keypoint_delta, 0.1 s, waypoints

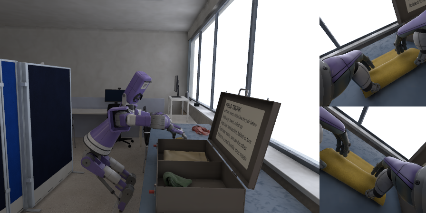R 176 494 1658, 20 98 4, 98 -20 3, 52, tips 15 13 125, 21 80 125, 4 80 125, -13 81 122. L 176 495 1794, 20 94 -27, -97 23 11, 52, tips 15 -13 124, 21 -80 126, 4 -81 125, -13 -81 122. Base. Camera 543, 0 12 99, 100 -3 0

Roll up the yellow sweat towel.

R489522498518503502524488502t500500500i500500500r500500500 L489523500526499498514490499t500500500i500500500r500501500 B500500500
